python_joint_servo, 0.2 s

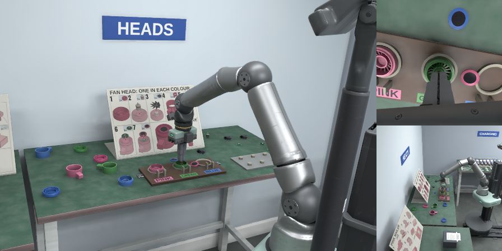R joints 14 31 1 91 0 58 -4, 576 -134 55, 0 0 -100, -18 -98 0, 1. Torso joints 381. Base. Camera -229 933 644, 56 -76 -32, -79 -61 6
arm.servo_j([0.253, 0.538, 0.009, 1.593, -0.004, 1.011, -0.066])
arm.gripper.move(0.001)
torso.move(0.381)
base.move(0.000, 0.000, 0.000)

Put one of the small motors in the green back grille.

arm.servo_j([0.253, 0.548, 0.009, 1.601, -0.004, 0.992, -0.066])
arm.gripper.move(0.000)
